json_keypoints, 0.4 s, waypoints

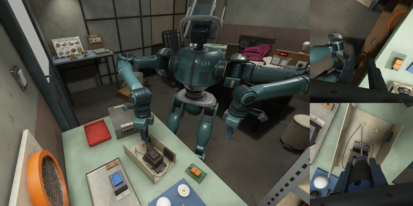R 539 -94 170, 1 1 -100, -96 -27 -1, 32. L 369 252 172, -1 0 -100, 97 -26 -1, 26. Base. Camera 925 177 662, -73 -40 -56, -46 89 -3
{"right": {"points": [538.3, -95.3, 290.4, 564.0, -87.0, 170.7, 514.0, -101.1, 170.2]}, "left": {"points": [370.2, 252.4, 291.6, 391.2, 246.6, 171.4, 347.1, 258.4, 171.8]}, "base": [0.0, 0.0, 0.000]}

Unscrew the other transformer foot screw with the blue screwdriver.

{"right": {"points": [537.5, -94.3, 290.5, 545.1, -99.8, 170.5, 529.5, -87.2, 170.6]}, "left": {"points": [370.2, 252.5, 291.6, 391.2, 246.6, 171.4, 347.0, 258.4, 171.8]}}
